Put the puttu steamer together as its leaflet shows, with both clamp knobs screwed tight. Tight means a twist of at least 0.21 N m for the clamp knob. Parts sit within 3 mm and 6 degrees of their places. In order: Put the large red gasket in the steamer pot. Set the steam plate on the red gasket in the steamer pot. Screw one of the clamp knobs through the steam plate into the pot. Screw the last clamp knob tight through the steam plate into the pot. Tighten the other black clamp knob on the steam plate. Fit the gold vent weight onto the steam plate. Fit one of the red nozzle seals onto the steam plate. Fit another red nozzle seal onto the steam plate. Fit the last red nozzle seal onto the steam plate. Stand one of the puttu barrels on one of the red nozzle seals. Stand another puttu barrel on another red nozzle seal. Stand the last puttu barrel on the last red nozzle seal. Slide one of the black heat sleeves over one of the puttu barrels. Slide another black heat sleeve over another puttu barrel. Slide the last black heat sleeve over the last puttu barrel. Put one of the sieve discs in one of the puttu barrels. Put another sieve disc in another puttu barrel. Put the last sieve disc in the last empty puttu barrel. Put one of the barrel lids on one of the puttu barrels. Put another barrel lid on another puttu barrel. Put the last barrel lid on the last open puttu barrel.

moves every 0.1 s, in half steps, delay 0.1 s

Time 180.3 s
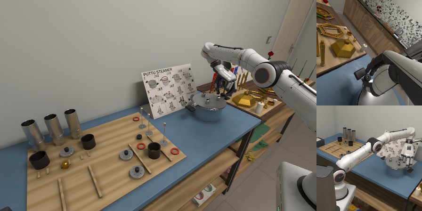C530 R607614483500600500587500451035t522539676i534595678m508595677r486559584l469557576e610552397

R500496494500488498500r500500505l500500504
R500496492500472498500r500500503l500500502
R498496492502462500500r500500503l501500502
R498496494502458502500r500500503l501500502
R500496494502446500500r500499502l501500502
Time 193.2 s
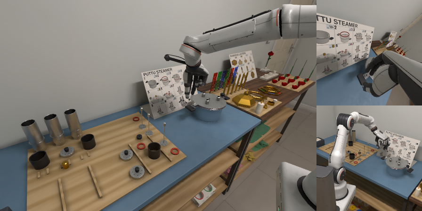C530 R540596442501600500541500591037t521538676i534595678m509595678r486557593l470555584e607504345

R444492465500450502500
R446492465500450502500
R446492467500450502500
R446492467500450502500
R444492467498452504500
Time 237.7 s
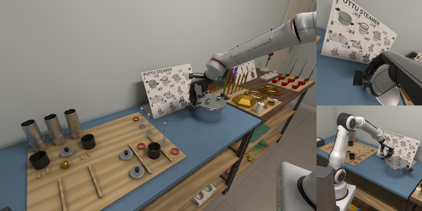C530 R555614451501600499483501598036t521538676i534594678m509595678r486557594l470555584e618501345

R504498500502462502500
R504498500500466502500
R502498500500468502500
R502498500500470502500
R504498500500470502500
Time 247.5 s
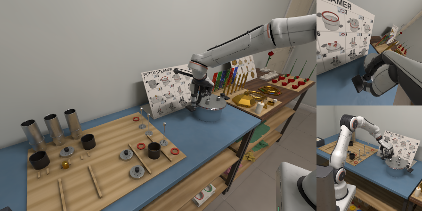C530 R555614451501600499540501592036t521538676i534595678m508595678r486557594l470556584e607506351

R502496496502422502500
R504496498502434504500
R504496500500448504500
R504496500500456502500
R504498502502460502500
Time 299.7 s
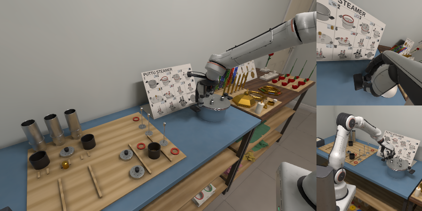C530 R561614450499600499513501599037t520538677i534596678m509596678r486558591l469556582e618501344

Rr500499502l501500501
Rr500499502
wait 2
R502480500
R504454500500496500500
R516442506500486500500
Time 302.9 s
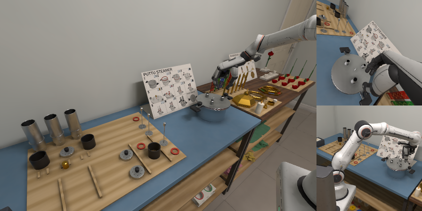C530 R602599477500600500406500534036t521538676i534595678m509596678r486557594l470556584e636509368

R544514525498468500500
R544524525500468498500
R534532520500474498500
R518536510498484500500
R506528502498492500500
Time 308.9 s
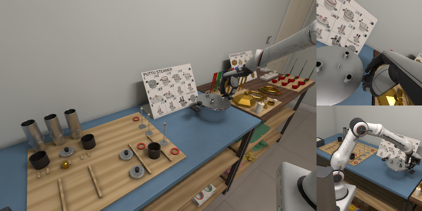C530 R613614483500600500463500593036t521538676i533595678m510595678r486557593l470555585e635505360

R504498496500462498500
R504496500500450500500
R502498500500440502500
R502498500500434502500
R500498500498426502500
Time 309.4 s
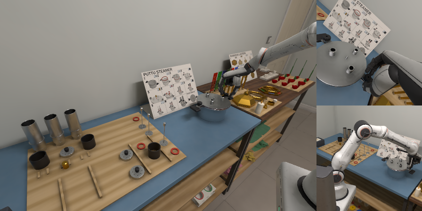C530 R614614482501600500428500569036t521538676i533595678m509595678r486557593l470555585e638508366

R502498500498418502500
R502500502498422502500
R500500500498434500500i500498500m499498500
R500500498496460500500t500504500i500495500m499495500
R500498498496486502500m500495500
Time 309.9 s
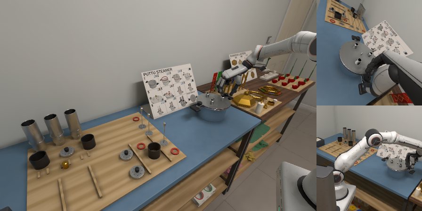C530 R614614483501600501400501508035t521538676i533594678m509594678r486557593l470555585e641523383

R502498498i500495500m500495500
R502498498500500500500t500503500i500495500m500495500
Rt500503501i500495500m500495500
Ri500495500m500495500
Rt500504500i500500499m500494500
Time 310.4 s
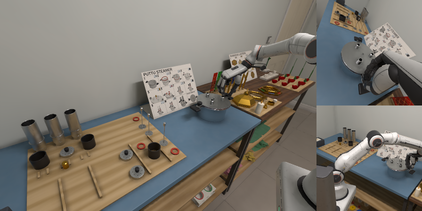C530 R614614483500600500400500506022t522543677i534587678m509586678r486557593l470555585e641525386

Rt500504499i500497499m500498499
Rt501518495i499491497m500492496r499501498l501501498
Rt502527491i498485496m499488494r500500496l501501496
Rm499487494r500500496
R500498498500502500500t503526491m499486494r500500496l501501496
R500498498500518500500t503529490i497486495m499485493r500500496l501501497
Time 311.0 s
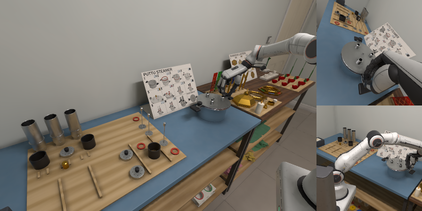C530 R614614483500600500400500506016t521547676i534584678m509585678r486557590l470556581e641526386

R500498496500538500500t504532488i496484494m499483492r500501496l501501497
R500498496500558500500t504534487i496483494m499483492r500501496l500501497
R502498496502572500500t505536486m500482492r499501496l500500497
R502498496502576498500r499501496l500501497
R502498496502574498500i497482493r499501497l500501497
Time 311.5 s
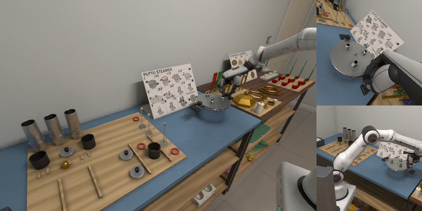C530 R614614483500600498411500545016t521547676i534583678m508584678r486558584l470558576e641515376

R500498496504568498500
R502498494504560498500t506535486m498481491r500502498l500501498
R502498494502552498500
R500498496502546498500
R500498498502530498500t508535486r499502499
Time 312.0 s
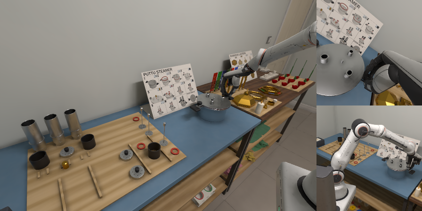C530 R614614482499600499452500588015t519547676i535582678m508585678r486560580l469560573e637506362

R500498498
hold
Rt510535486
Rt509530489i496486495m500483492
Rt503513496i498494498m500493497
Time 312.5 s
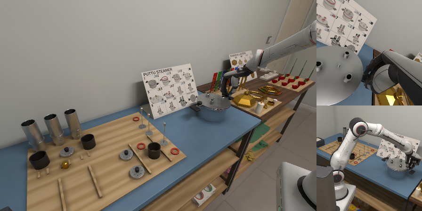C530 R614614482500600500464500593015t518547676i535582678m508585678r485561579l469560572e636505360

Rt499500500i500501500m500501500
Rt500499500
Rt500499500i500501500m500502500
Rt500499500i500502500m500502500
Rt500496500i500505500m500504500r500500501l500500501
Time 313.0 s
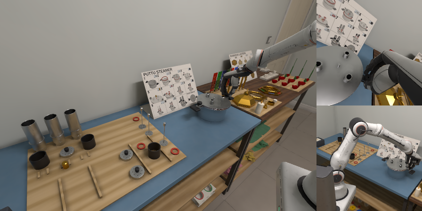C530 R614614482500600500464500593020t518545676i535585678m508587679r485561579l469560572e636505360

Rt502491500i500511500m500508500r500500504l500500504
Rt503493500i499511500r500499506l501497507
Rt503497500i499506500m501504499r500497510l502495506
Ri499501500l501497506
Ri499499500r500499503l501499505
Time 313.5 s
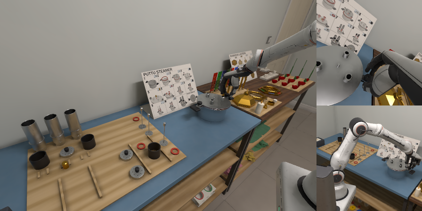C530 R614614482500600500464500593037t521537676i535596678m508595678r486559588l469556580e636505360

Rr500500503l501500502
Rl501500503
hold
Rr500499502
hold
hold
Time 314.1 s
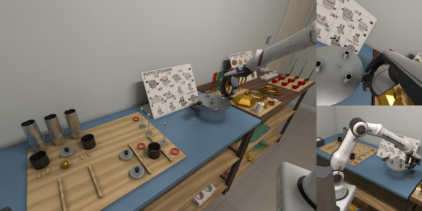C530 R614614482500600500464500593036t521538676i534595678m509595678r486558593l470555585e636505360

R502498496500486500500
R504498496500466500500
R504498498500454500500
R502498500500446500500
R500498500500438502500
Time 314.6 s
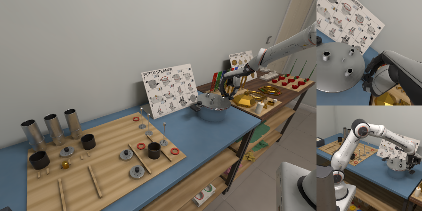C530 R615614482501600500441501581036t521538676i534595678m509595678r486557594l470555585e637506363

R500498500498430502500
R500500500498420502500
R500500500498418502500
R502500500498426502500
R502498498496448502500t500504500i500495500m500496500
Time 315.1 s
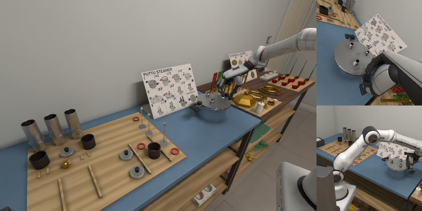C530 R615614483501600501403501522036t521538676i534595678m509595678r486557594l470555585e641518378

R500498498496476500500
Rt500504500i500495500m500496500
Rt500504500i500495500m500496500
Ri500495500m500496500
Rt500503500i500495500m500496500
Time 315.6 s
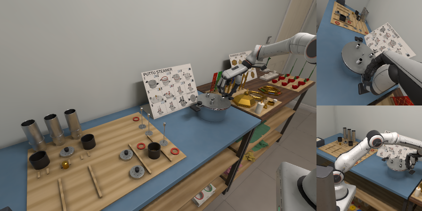C530 R615614483501600500400501506024t521543676i534588678m509589678r486557594l470555585e642525385

Rt500504500i500495500m500496500
Rt500504500i500499500m500495500
Rt501510497i499495498m500496498r500500499l500500499
Rt502524492i498488496m500490495r500500496l501500496
Rt503528490i497486495m499488494
Rt502523492i498488496m499489495r500500496l501501496
R500498496500510500500t502525491i497486495m499488495r500500496l501501496
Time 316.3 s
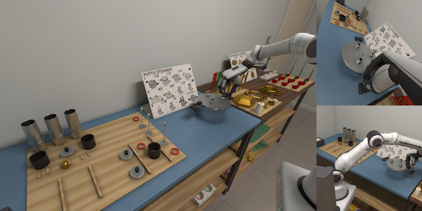C530 R615614483501600500400501506016t522547676i534584678m509586677r486557590l470555582e642525385

R500498496500530500500m500488495r500501496
R500498496500550500500t503527491i497485495m500487495r500501496l501501497
R500498496502566500500t505531489i497484494m500485494r500501496l500501497
R500498498504574500500t508533487i497484494m499484493r500501496l500501497
R502498498504574500500t511534487m499483492r500501496l500501497
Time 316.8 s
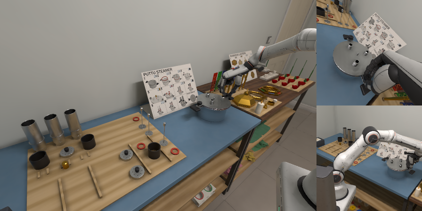C530 R614614482500600498408501540015t516548676i534582677m509586678r486558584l470557577e641516377

R502498498502572498500t513534487m499482492l500501497
R502498498502564498500i496485494r499502498l500501498
R502498496502556498500t514534487
R502498496502548498500t515534486r499502499l500501499
R500498498502536498500
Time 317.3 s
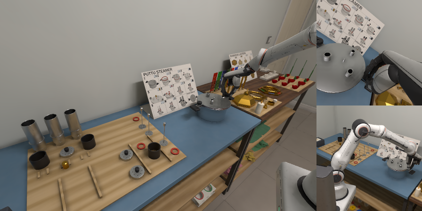C530 R615614482499600499449501586014t514548675i535581677m509587678r486560580l469559573e637506362

R498498500502520498500t517534486m498481491
hold
Rt519535486r500501499
hold
Rt511520494i498492497m500489496
Rt501502500i500499500m500499500r500499500
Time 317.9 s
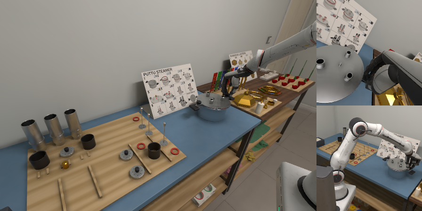C530 R615614482500600500464500593014t514548675i534581677m508586678r486561579l469560572e636505360

Rt500499500i500501500m500501500
Rt500499500i500502500m500502500
R502498498t501499500i500503500m500502500
Rt501498500i500503500m500503500
Rt504492500i500510500m500507500r500500504l500499502
Rt507491501i500512501m501506500r500498505l501497508
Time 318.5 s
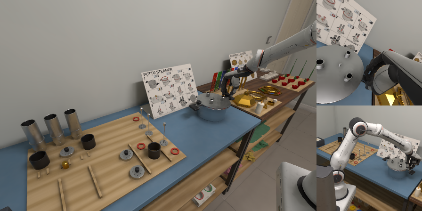C530 R615614482500600500465500594021t513545676i535584677m508589678r486560579l469560572e636505359

Rt506494501i499510501r500497511l501498505
Rt504499501i499503501r500498508l501498508
Rt502501500i499500500r500499506l501499506
Rr500500503
Rt501500500r500500503
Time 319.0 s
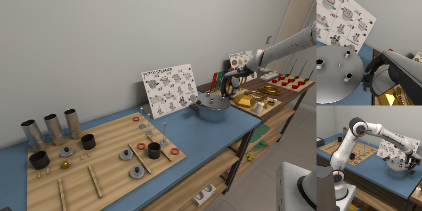C530 R615614482500600500465500594036t520538677i534595678m509595678r486557591l469556582e636505359

Rl500500501
hold
R502498498500490498500
R504498496500474498500
R506498496500458500500
R504498498500446502500
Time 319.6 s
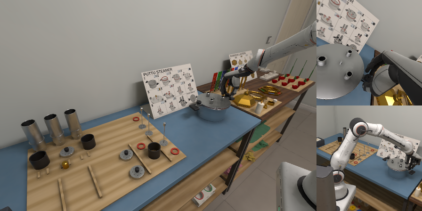C530 R615614482501600500456501590036t521538676i534595678m509595678r486557594l469556584e636505361

R502498500498442502500
R500498500498444502500
R500500500498450502500t501503500i500497500m500497500
R500500498498470502500t501505500i500495500m500495500
Ri500495500m500495500
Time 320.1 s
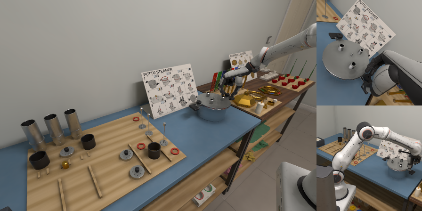C530 R616614482501600500418501557035t521538677i534595678m509595678r486557594l469556584e640511371

R500498496500500502500t500504500i500495500m500495500
R500498498t500504500i500495500m500495500
Ri500495500m500495500
Rt500504500i500495500m500500499
Rt499500500i500499500m500498499
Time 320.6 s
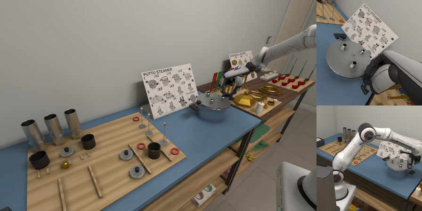C530 R616614482500600500415500553021t522545677i534587678m509588679r486557594l469556584e641513372

Rt501513496i498493498m500492497r500500498l501500498
Rt502524492i497488496m499486495r500500496l501501496
R500498496500502500500t502525491i498487495r500500496
R500498496500518500500i498487495m499486495r500500496l501501496
R500498496500538500500t502524492r500500496l501501497
R500496496500550500500t503525491i497487495m500486494r500501496l501501497
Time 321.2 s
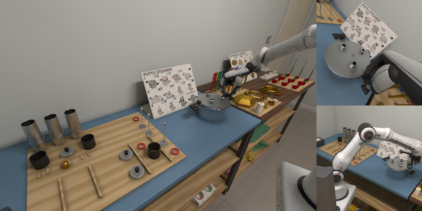C530 R616614482500600499419500558017t521548676i534585678m508587678r486557589l470557580e640512371

R502496496500554498500t505529490i497485495m500484493r500501496l500501497
R502496496502552498500t508532488i497484494m500482492r500501496l500500497
R502496496502548498500t510533487i497484494m499480491r500501496l500500497
R500496498502542498500t513534487r499501496l500501497
R500496498502536498500i496487495r499501497
